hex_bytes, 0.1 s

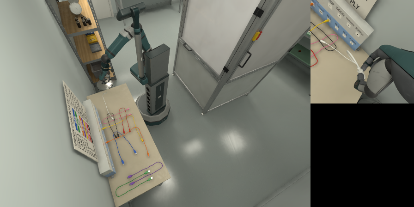R -434 1016 883, 25 97 7, -82 25 -52, 2, tips 17 34 107, 18 58 108, 7 45 63. Base. Camera 1283, 1 84 54, 100 -1 0

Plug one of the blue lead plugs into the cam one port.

8017FA7AB77F790761FED800800800800800800800800800800800800
